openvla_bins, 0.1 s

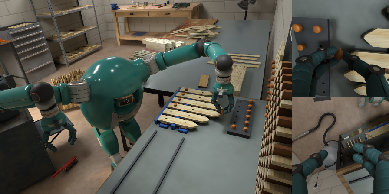R -327 186 831, 9 86 50, 76 -38 52, 48, tips 0 -33 145, 12 32 147, -12 32 146. L 366 58 1009, 15 87 47, -87 -11 48, 7, tips 0 12 145, 12 -14 147, -12 -10 146. Base. Camera 691, -9 -86 -50

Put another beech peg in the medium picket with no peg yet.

128 128 128 128 128 128 97 128 128 128 128 128 128 128 128 128 110 126 135 128 128 128 0 128 127 127 128 129 127 128 129 128 128 128 128
